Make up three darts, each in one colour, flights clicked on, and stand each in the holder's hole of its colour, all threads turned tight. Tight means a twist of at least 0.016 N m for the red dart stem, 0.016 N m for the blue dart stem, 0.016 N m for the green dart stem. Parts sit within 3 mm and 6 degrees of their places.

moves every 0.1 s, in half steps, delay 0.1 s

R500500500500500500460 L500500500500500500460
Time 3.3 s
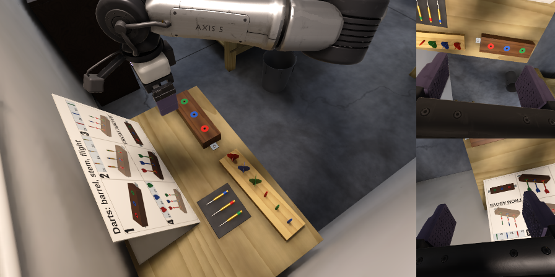C560 R452593377500600500550500413094e467561457 L466596332500600500450500587094e546564334

R501512498496502493460 L507512492502500501460
R502530494488506484460 L516530480502498501460
R505550491481514472500 L531552465504498501500
R507560490476518462460 L542570456506498500460
R509566490473522457460 L548582449504498499460
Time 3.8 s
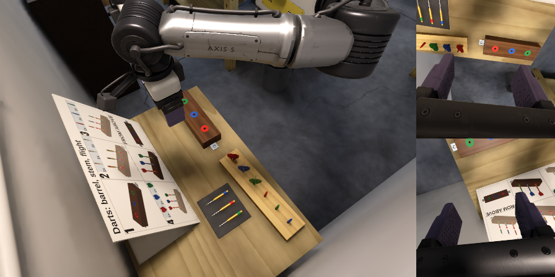C560 R453600376515598489543484411071e462566459 L470605327499600502449498586075e551567330

R511562491472526454460 L550584448502498499460e552536463
R512556493472528452500 L553584447501498498462e551536467
R512552495474528453500 L551584446e548540470
R511550497474530453500 L551584446e545540474
R511548499474530455500 L551584446499500498500e542536479
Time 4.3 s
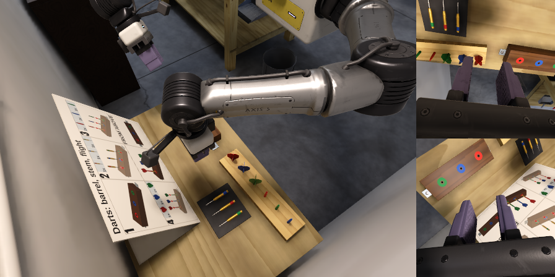C560 R456615374544581462510453412030e449585472 L483625314500600504448497585035e564578320

R510546501474532455500 L553582447497500497500e537534481
R510546503475534455500 L555582445
R510544507475534457500 L557582446498500499500
R511544512474536461500 L559582448498500499500
R511542518474538461500e498580572 L559578455498500501500
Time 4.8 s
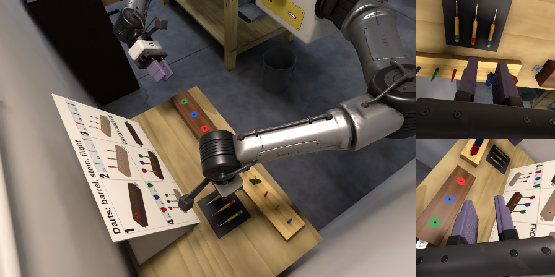C560 R459629375554543427458439433026e442608488 L499650297502600502448499585024e576589315

R514542523473540463500 L558576458497500503500
R517542528475542466500 L545564467497500503500
R517540534477544466500 L529546479
R517534540478546467500 L513526491
R518532547480546469500
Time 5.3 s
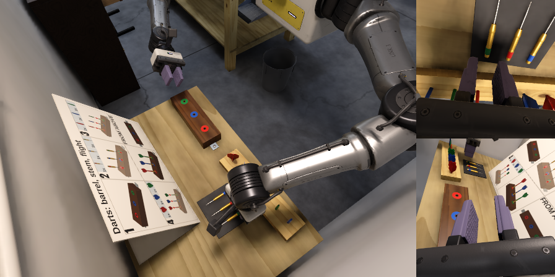C560 R463640382528509404419449472026e444629506 L511667289500600500448500585024e585597312

R520532554482546468500 L500502500
R522532561485548466500e534570554
R520530568487548467500e539568551 Le498492501
R519530572491548466500e540562547
R516528573494546465500e542556541
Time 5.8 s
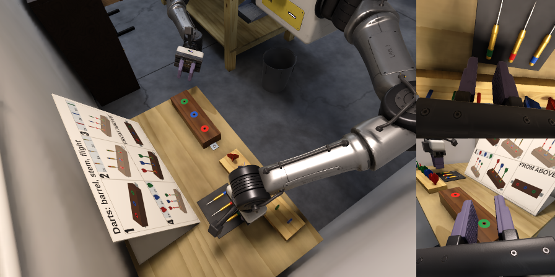C560 R468648397488493401405472513026e452646521 L511668289500600500448500585024e585597312

R516528575497544466500
R513524564500536473500
R508518546499526481500
R503510524499516489500
hold
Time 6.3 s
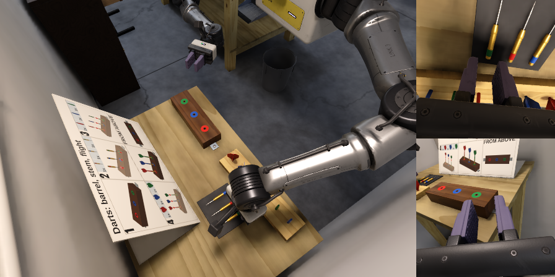C560 R472655416452500412412499548026e462658531 L511668289500600500448500585024e585597312

R500500500
hold
hold
L499512502
L500530506499498502500
L500540506
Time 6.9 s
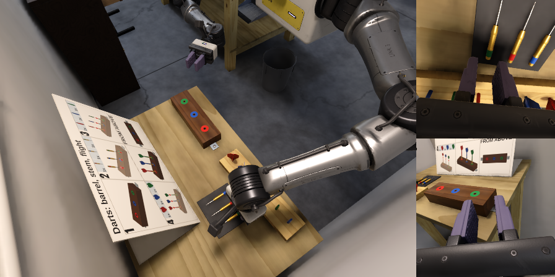C560 R472655416451500413413500549026e463659531 L511669289500600500448500585024e585597312

L501538504
L499524502
L500510500
hold
L500502500500500500476
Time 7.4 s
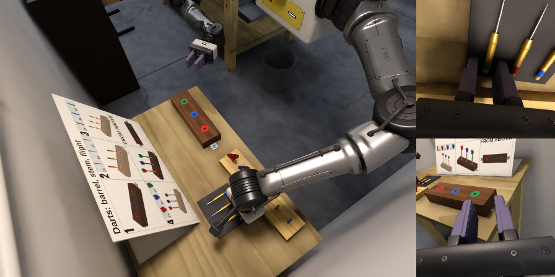C560 R472655416451500413413500549026e463659531 L511676290500600500447500585024e584600312

hold
hold
hold
hold
hold
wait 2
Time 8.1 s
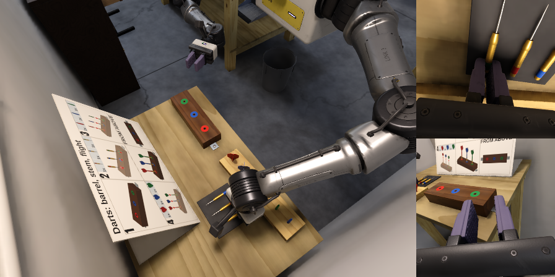C560 R472655416451500413413500549026e463659531 L511676290500600500447500585007e584600312

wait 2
L483488514506492508500
L463474529512484516500
L444466544520476525500
L431464557528470531500e500500500
L429464565534466533500
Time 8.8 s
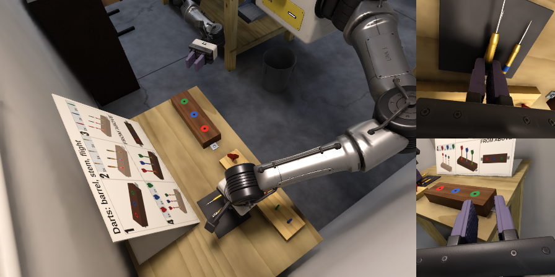C560 R472655416451500413413500549026e463659531 L504671296488599508439487578007e584600312

L432464568537464531500
L439466568539464530500
L445466567542466529500e509510498
L451466567542466527500e509510498
L456466566545466525500e511514499
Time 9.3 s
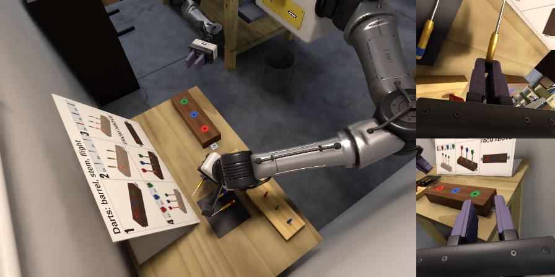C560 R472655416451500413413500549026e463658531 L486662314456584531428446544007e585602312

L462468566545468524500e513518500
L468468568545468524500e519516499
L474470569548468522500
L477472571548468520500
L481474574548468520500
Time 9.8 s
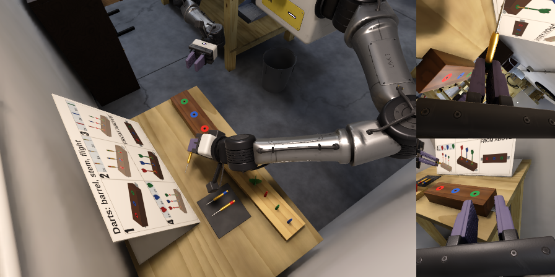C560 R472655416451500413413500549026e463659531 L476653334426553543438423488007e588607312

L485476575549470518500
L487476575549472518500
L488476578549472518500
L487478580551470517500
L488480578552470515500e478554510
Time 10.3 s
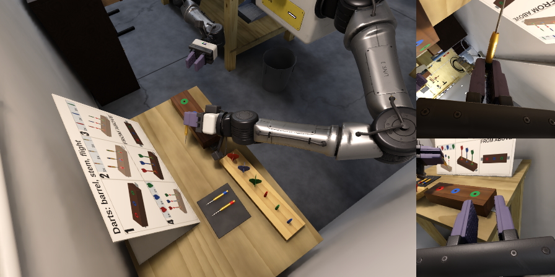C560 R472655416451500413413500549026e462659531 L472647352410523537458429443007e590616313

L489482574550472513500e467550513
L486482569549472510500e457556519
L485488566550470506500e449564525
L485496565551470504500e441564531
L485502558549472502500
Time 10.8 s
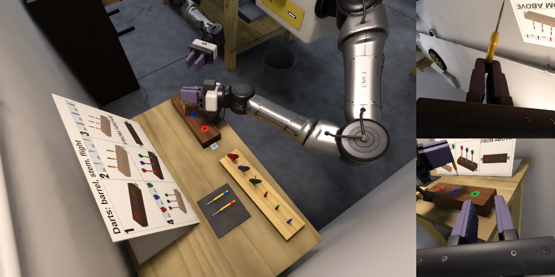C560 R472655416451500413413500549026e463659531 L468642372401500516485463408007e580631317

L485508552544474498500
L486514540534480497500
L490514526521488498500
L496510513511494499500
hold
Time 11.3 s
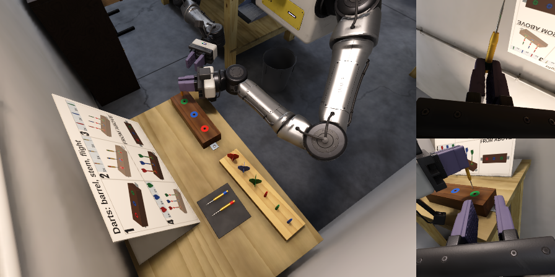C560 R472655416451500413413500549026e463659531 L465645385400499495505499400007e567646327

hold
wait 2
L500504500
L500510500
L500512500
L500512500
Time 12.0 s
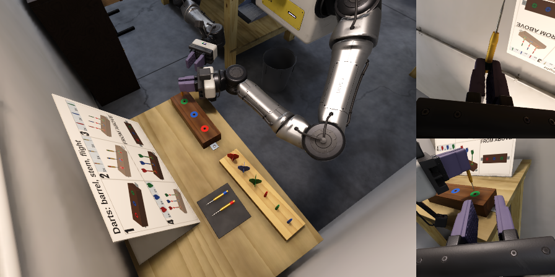C560 R472655416451500413413500549026e463658531 L465645385400499494506500400007e566647328

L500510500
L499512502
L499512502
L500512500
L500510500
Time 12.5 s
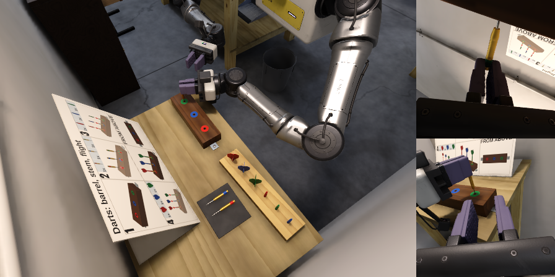C560 R472655416451500413413500549026e463658531 L465649385400499494506500400007e567649328

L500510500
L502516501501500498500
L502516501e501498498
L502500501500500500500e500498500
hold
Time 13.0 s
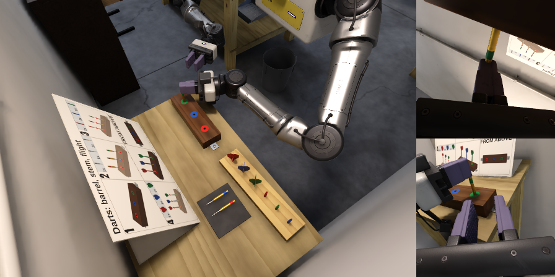C560 R472655416451500413413500549026e463658531 L465650385400498494506500400000e567649329

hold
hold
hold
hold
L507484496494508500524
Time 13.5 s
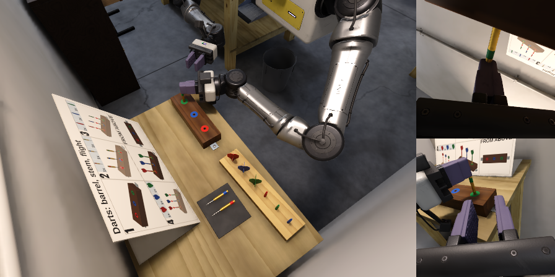C560 R472655416451500413413500549026e463658531 L465649385400498494506499400000e568650329

L512466489485516502500
L510464474474526503500
L506476464466536503500
L505488454458540500500
L505496447457540498500
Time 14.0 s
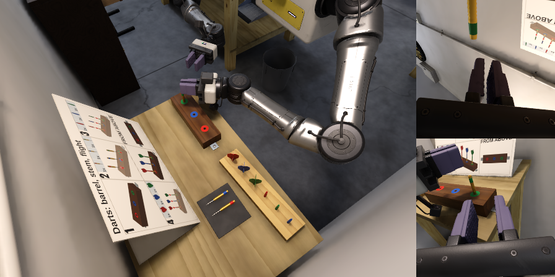C560 R472655416451500413413500549026e463658531 L467643380401497513487481403013e575639321

L507502442456540495500
L510506438454538493500
L515508435452536492500
L517510434452536492500
L521512433453534490500
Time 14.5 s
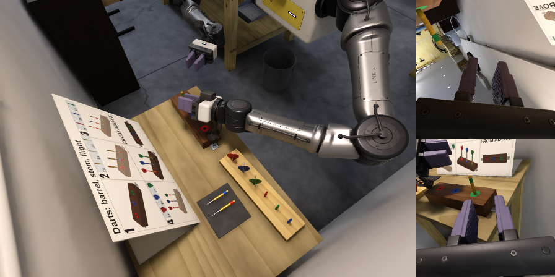C560 R472655416451500413413500549026e463658531 L469644364412514546455446429024e585624315

L525514436453534490500
L527516437450534492500
L529520437450534492500
L532522441453534490500
L534524441453534489500
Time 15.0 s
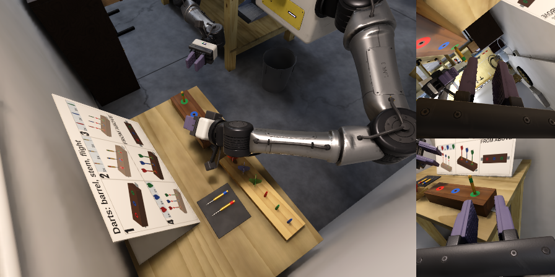C560 R472655416451500413413500549026e463658531 L476648347431545557434428478024e588617313

L533526443453534489500e495472496
L533528443454534487500
L535528444453534484500
L535528444453534484500
L538530442455534483500
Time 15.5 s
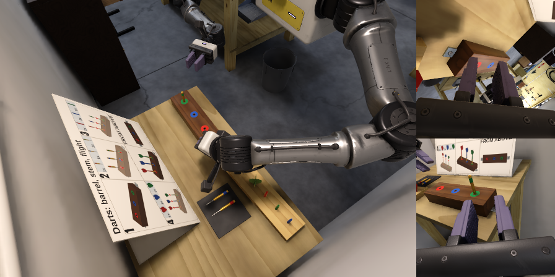C560 R472655416451500413413500549026e462659531 L485655330456575549428438531024e587611313

L538528440456534479500
L538528440455534476500
L536526442457532477500e487478500
L535524444459530476500
L534522447461528476500
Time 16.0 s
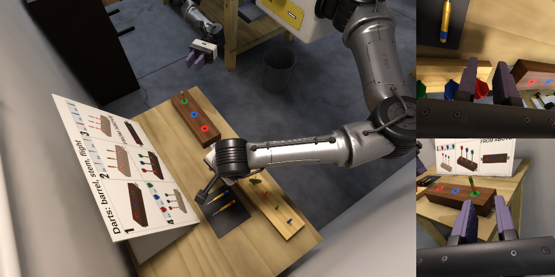C560 R472655416451500413413500549026e462659531 L496662314484596522436473572024e584607313

L524522461470520483500
L515520477481512488500
L507514490492506493500
hold
hold
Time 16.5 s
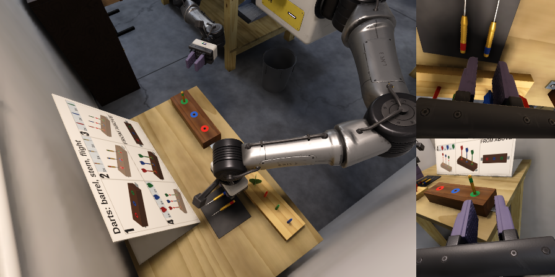C560 R472655416451500413413500549026e462659531 L502667305501600500447500585024e581605313

hold
hold
L499520502499500502500
L499540502
L501544502
L500532500
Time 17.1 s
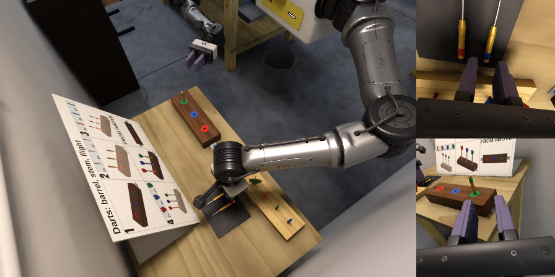C560 R472655416451500413413500549026e462659531 L502672305500600500447500585024e581607313

L501518498
hold
L500502500498500499476
hold
hold
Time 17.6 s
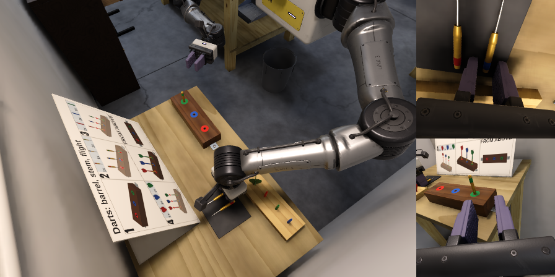C560 R472655416451500413413500549026e462659531 L502676305500600500447500585024e580609313

hold
hold
hold
L502502499500500500500
hold
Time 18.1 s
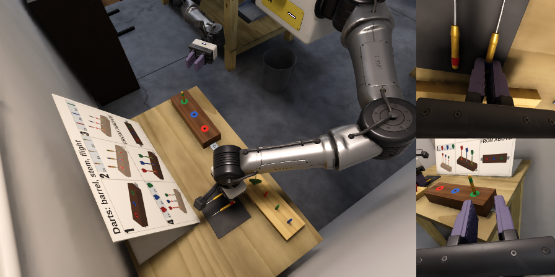C560 R472655416451500413413500549026e462659531 L501676305500600500447500585008e580609313

hold
hold
L486486506504494507500
L468468518511486518500
L449456531519476526500
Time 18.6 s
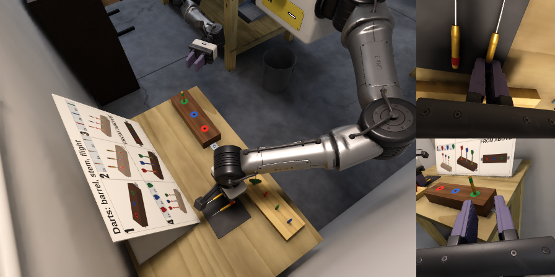C560 R472655416451500413413500549026e462659531 L501675305498600501446498584007e580609313

L438456540528468533500e500498500
L438458549534466535500e506500500
L444460550536466533500e506508500
L450462550539466532500e513516500
L454462551544468529500e513512500
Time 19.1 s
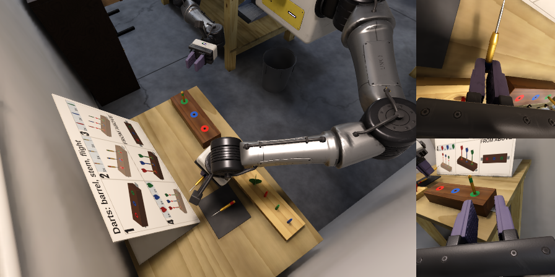C560 R472655416451500413413500549026e463658531 L485664317467592521431462561007e581609313

L462466553546468528500
L468466553547470526500
L476468553548470522500
L482470555550472521500
L488470557550474521500
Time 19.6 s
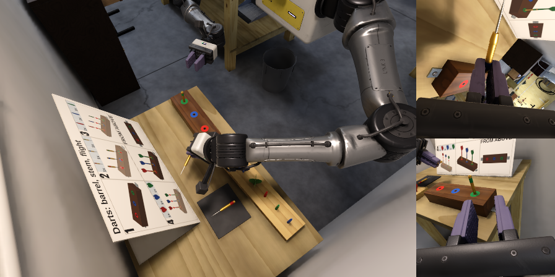C560 R472655416451500413413500549026e463658531 L476654331438567541432428516007e585614313

L492472558551474519500
L495474559551474517500
L499476560554476516500
L501478561554476514500
L504478559553476511500
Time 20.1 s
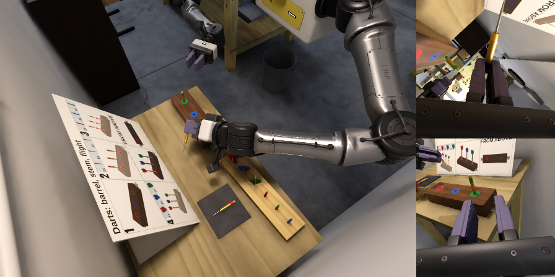C560 R472655416451500413413500549026e463658531 L473647347418533547448423463007e592621314

L505480556553474511500
L504482551553472511500
L503486549552470507500
L502490544551470504500e490538512
L500494535549468502500e485544515
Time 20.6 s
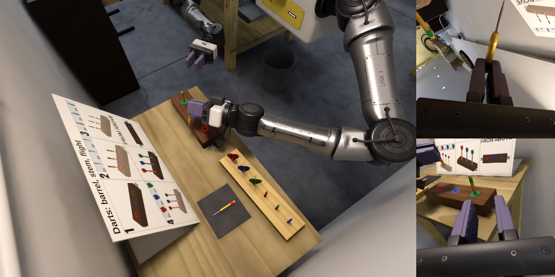C560 R472655416451500413413500549026e463658531 L474642361406504533469450419007e594630316

L499502531548466499500
L499508527545466496500
L498514520542468493500
L499516512531474494500
L498516508518482495500
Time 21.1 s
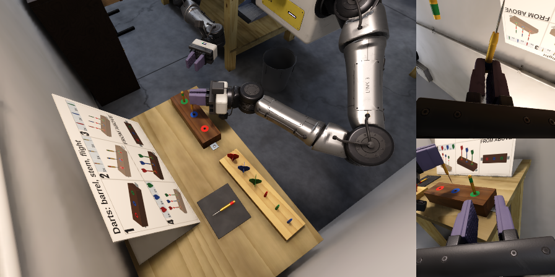C560 R472655416451500413413500549026e463659531 L474643369400498503497491400007e587642321

L499510504509492496500
hold
hold
hold
L498504499
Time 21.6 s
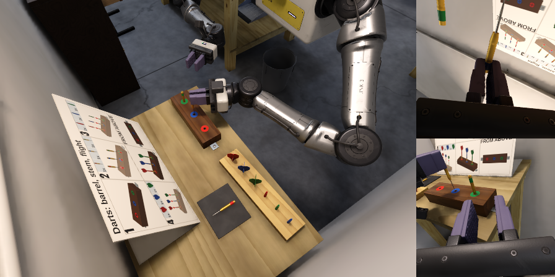C560 R472655416451500413413500549026e463659531 L474645370400500495505500400007e585645323

L498510499
L500512500
L500512500
L500512500
L500510500
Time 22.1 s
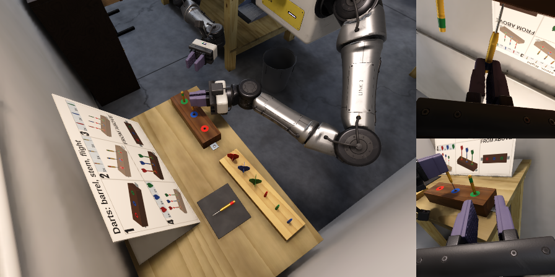C560 R472655416451500413413500549026e463659531 L474647370400500495505500400007e585647323

L500510500
L498512499
L498512499
L500510500
L500510500
